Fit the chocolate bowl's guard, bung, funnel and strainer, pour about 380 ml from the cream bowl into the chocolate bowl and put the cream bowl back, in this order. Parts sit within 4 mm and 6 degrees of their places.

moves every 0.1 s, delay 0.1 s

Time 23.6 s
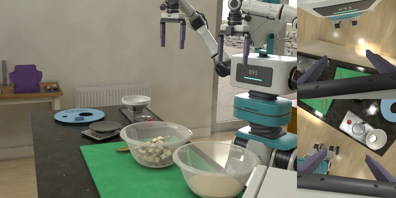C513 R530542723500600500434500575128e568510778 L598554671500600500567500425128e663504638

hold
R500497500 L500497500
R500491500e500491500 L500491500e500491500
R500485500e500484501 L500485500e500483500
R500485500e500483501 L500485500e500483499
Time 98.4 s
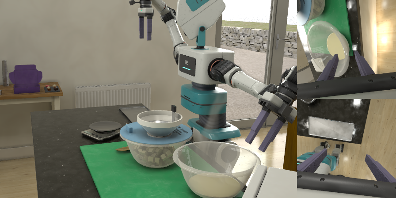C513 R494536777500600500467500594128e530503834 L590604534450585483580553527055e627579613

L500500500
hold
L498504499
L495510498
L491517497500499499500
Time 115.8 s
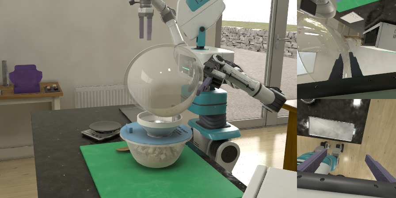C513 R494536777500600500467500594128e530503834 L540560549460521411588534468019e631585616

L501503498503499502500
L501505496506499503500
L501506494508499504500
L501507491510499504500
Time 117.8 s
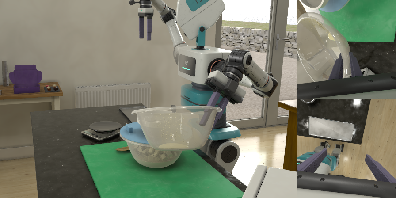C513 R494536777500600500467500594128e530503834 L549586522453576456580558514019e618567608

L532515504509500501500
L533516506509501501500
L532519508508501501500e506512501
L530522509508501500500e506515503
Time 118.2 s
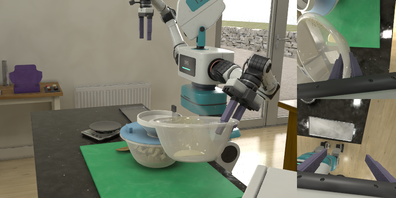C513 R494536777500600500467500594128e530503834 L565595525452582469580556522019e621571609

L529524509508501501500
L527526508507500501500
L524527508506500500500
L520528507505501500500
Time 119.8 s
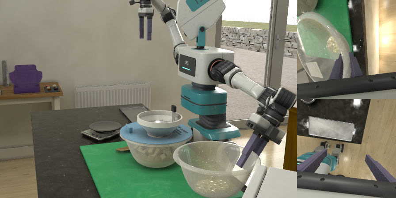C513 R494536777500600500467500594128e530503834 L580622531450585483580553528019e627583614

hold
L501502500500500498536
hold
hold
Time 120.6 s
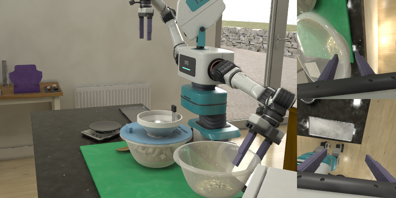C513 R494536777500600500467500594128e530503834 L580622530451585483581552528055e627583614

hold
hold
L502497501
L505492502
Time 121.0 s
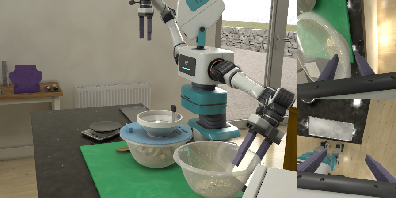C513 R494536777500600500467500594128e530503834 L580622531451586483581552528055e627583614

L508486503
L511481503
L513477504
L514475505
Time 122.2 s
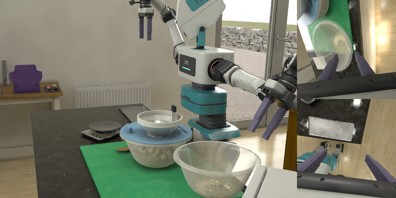C513 R494536777500600500467500594128e530503834 L592594535451586483581552528055e625574611

L500500500
hold
hold
hold
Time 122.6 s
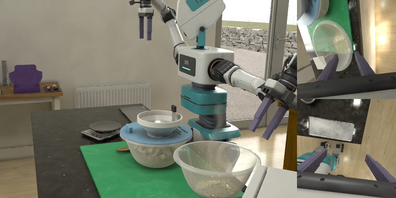C513 R494536777500600500467500594128e530503834 L592594535451586483581552528055e625574611

hold
hold
hold
hold
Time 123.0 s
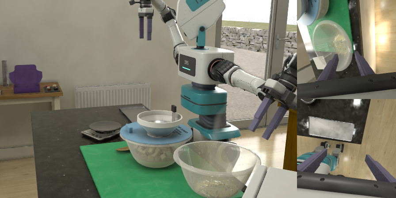C513 R494536777500600500467500594128e530503834 L592594535451586483581552528055e625574611

hold
hold
hold
hold
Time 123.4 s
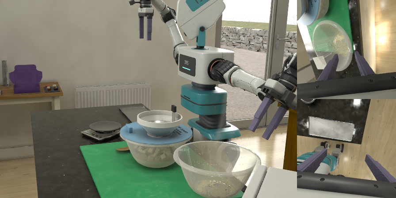C513 R494536777500600500467500594128e530503834 L592594535451586483581552528055e625574611

hold
hold
hold
hold
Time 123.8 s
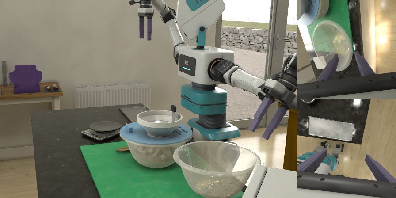C513 R494536777500600500467500594128e530503834 L592594535451586483581552528055e625574611

hold
hold
hold
hold
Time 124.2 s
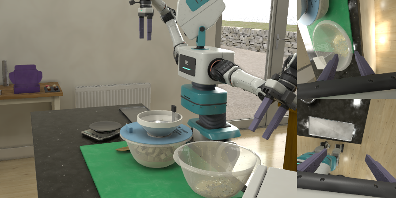C513 R494536777500600500467500594128e530503834 L592594535451586483581552528055e625574611

hold
hold
hold
hold
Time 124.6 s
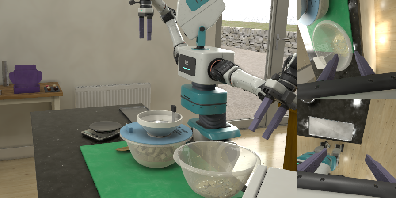C513 R494536777500600500467500594128e530503834 L592594535451586483581552528055e625574611

done
